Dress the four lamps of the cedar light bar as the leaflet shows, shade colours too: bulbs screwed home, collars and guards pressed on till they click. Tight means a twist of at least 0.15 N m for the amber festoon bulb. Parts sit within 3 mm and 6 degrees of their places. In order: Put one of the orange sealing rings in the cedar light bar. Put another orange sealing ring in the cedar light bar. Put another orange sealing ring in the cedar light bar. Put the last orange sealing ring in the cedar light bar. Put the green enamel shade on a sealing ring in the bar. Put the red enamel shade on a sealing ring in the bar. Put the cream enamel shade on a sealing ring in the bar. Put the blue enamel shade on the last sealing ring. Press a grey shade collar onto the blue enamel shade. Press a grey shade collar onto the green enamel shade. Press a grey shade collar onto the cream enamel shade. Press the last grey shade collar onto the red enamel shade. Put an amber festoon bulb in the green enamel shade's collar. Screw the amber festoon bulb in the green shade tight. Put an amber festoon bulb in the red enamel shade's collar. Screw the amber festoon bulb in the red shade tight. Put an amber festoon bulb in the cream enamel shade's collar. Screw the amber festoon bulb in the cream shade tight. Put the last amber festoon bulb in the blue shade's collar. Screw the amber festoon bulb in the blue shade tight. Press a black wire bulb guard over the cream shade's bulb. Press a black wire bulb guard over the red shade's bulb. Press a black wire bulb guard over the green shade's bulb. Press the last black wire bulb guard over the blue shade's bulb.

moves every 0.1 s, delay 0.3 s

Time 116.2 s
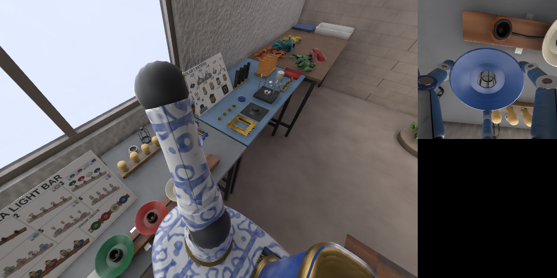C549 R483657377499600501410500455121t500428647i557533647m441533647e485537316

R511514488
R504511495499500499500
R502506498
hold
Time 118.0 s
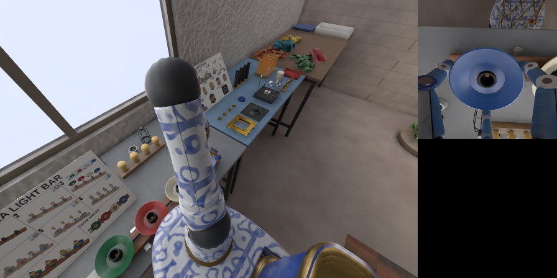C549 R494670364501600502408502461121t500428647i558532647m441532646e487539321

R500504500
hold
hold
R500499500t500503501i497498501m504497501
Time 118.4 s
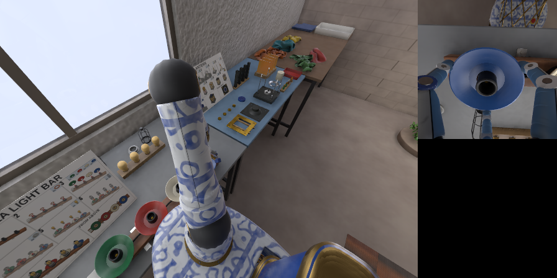C549 R494675364501600502408502461121t500428647i558532647m441532646e487541324

Rt500501500i500500501m500500501
R500499500t500499500i501501500m499501500
Rt500498500i501501500m499501500
R500499500t500498500i502501500m499501500
R500498500t500497500i502501500m498501500
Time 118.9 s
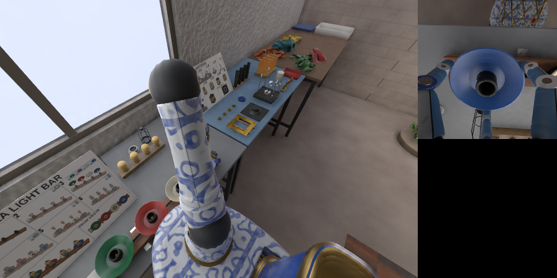C549 R494675364501600502408502461124t500426647i559532647m440533647e487541324

R500494500t500494500i508505500m492505500
R500490499t500493500i511507500m490506500
R500483500499500500500e499493486
R501478500498500501500t500498500m496503500e500492484
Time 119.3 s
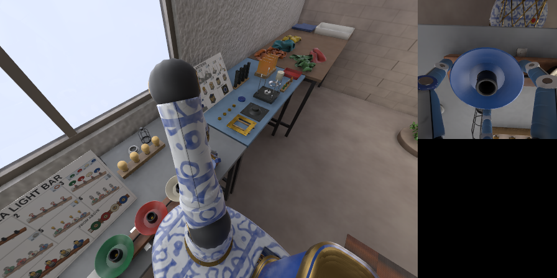C549 R494674364501600502408502461131t500422647i562534647m437535647e487540323

R500481500i500501500
R500488500t500501500
R500494501
hold
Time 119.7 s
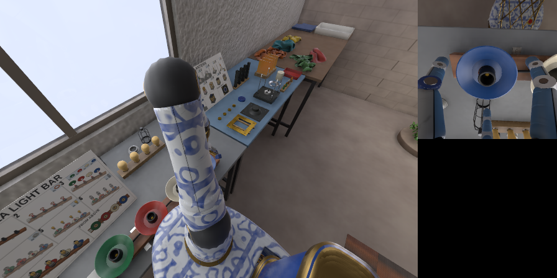C549 R494666363500600500408500461142t500417647i572540647m428541646e487537317

hold
hold
R500499504t500505500i495498500m505497500
R499498510t500511500i491495500m510494500
R499497519t500512500i490495500m510494500
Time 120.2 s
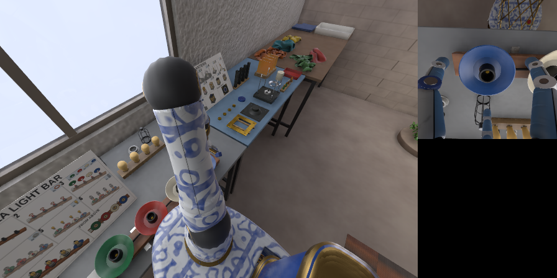C549 R494664364500600500408500461142t500418647i571540647m428541647e487536315

R498495529500498500500t500510499i491495499m510495499
R497495540500496500500t500507500i491495500m510495500
R497497549500494500500t500505500i491495500m510495500
R496502555500493501500t500505500i490494500m511494500
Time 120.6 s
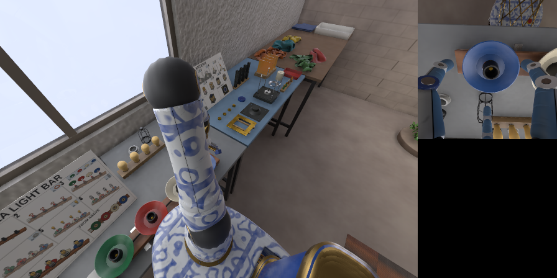C549 R494663370500600500408500461126t500429647i561536647m438535647e486538319

R497507558501492501500t500506500i491494500m510494500
R497513558501492500500t500507500i491494500m510494500
R496516557501492500500t500508500i490494500m510494500
R496518556501493500500t500508500i490494500m510494500
